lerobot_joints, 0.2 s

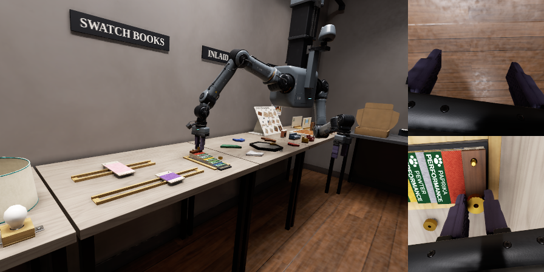R joints 9 114 -112 88 12 26 -22, -58 -748 60, 0 0 -100, -95 -33 0, 25. L joints 14 -6 -44 100 12 -115 33, 389 -45 60, 0 0 -100, 0 100 0, 94. Torso joints 403. Base. Camera 983 -1432 382, -81 55 -20, 55 83 6
{"right_j1.pos": 9.0, "right_j2.pos": 114.1, "right_j3.pos": -111.6, "right_j4.pos": 87.7, "right_j5.pos": 12.1, "right_j6.pos": 25.9, "right_j7.pos": -22.5, "right_grip.pos": 26, "left_j1.pos": 13.6, "left_j2.pos": -6.4, "left_j3.pos": -43.6, "left_j4.pos": 100.5, "left_j5.pos": 11.5, "left_j6.pos": -115.1, "left_j7.pos": 33.3, "left_grip.pos": 100, "t1.pos": 402.6, "forward.pos": 0.0, "left.pos": 0.0, "turn_left.pos": 0.0}

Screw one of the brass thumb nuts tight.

{"right_j1.pos": 15.8, "right_j2.pos": 115.4, "right_j3.pos": -113.5, "right_j4.pos": 88.2, "right_j5.pos": 6.2, "right_j6.pos": 26.1, "right_j7.pos": 1.3, "right_grip.pos": 14, "left_j1.pos": 13.6, "left_j2.pos": -6.3, "left_j3.pos": -43.6, "left_j4.pos": 100.5, "left_j5.pos": 11.5, "left_j6.pos": -115.1, "left_j7.pos": 33.3, "left_grip.pos": 100, "t1.pos": 402.7, "forward.pos": 0.0, "left.pos": 0.0, "turn_left.pos": 0.0}
